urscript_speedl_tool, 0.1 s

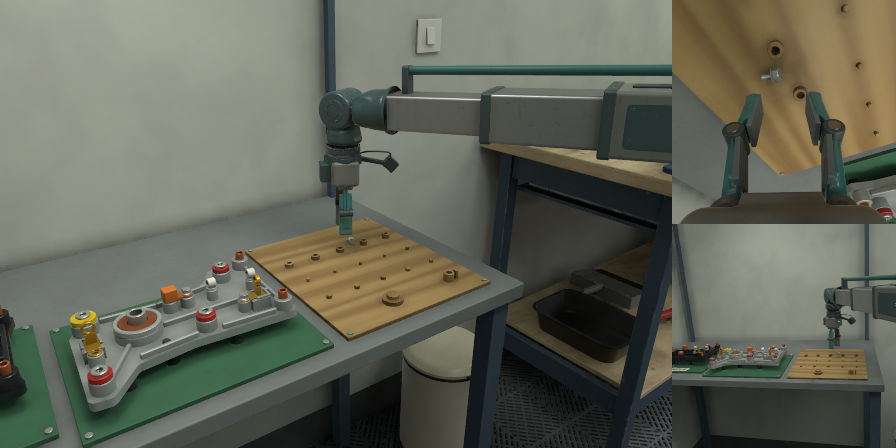R 10 410 990, 0 100 -1, 13 -1 -99, 41. Base. Camera 464, -1 38 92, 100 1 0

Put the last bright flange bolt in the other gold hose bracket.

speedl(in_tool([0.016, -0.003, 0.003, 0.00, 0.00, 0.00]), a=5)
rq_move(145)
set_base([0.000, 0.000, 0.00])
